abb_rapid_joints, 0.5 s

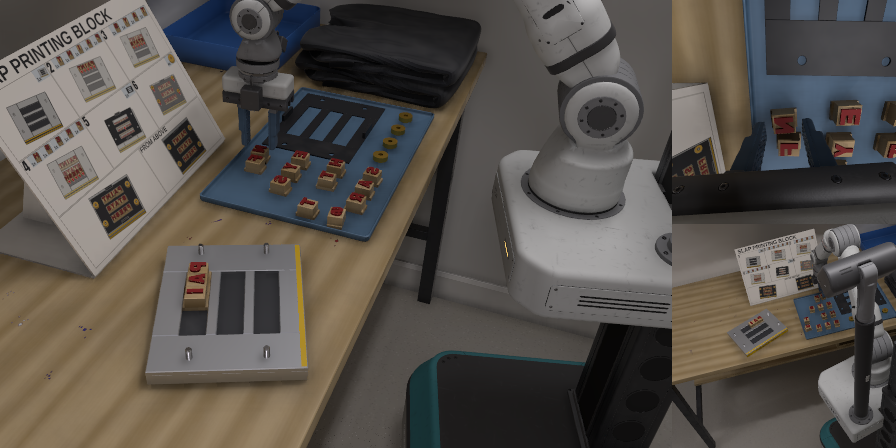R joints 8 34 104 0 43 -89, 587 -77 47, 0 0 -100, -99 16 0, 38. Torso joints 434. Camera 397 988 655, 4 -81 -59, -100 -8 5
MoveAbsJ [8.3,33.7,103.5,-0.2,42.8,-89.0], vmax, fine, tool0;
g_MoveTo 38.0;
Set_torso [434.0];

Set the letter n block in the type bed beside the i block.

MoveAbsJ [8.2,35.6,104.1,-0.2,40.3,-88.9], vmax, fine, tool0;
g_MoveTo 32.0;
